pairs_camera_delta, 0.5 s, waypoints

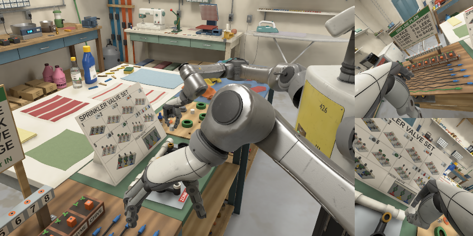R -25 30 1267, -1 89 46, -85 -25 47, 9, tips 16 33 134, 17 67 136, 7 48 68, -11 46 60. L -17 170 518, 0 89 45, 100 -1 3, 104, tips 9 10 133, 25 -112 135, 7 -113 135, -11 -113 131. Base. Camera 1567, 1 -89 -46

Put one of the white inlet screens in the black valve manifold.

R: position x=-25 y=+87 z=-171 rotation rx=-0.1 ry=-0.3 rz=-0.6 grip=-9 thumb thumb_x=+1 thumb_y=+13 thumb_z=-4 index index_x=+2 index_y=-12 index_z=-3 middle middle_x=+0 middle_y=+0 middle_z=+0 ring ring_x=+0 ring_y=+0 ring_z=+1 | L: position x=+1 y=+1 z=-1 rotation rx=+0.1 ry=+0.0 rz=+0.1 | base forward=+0 left=+0 turn_left=+0.0
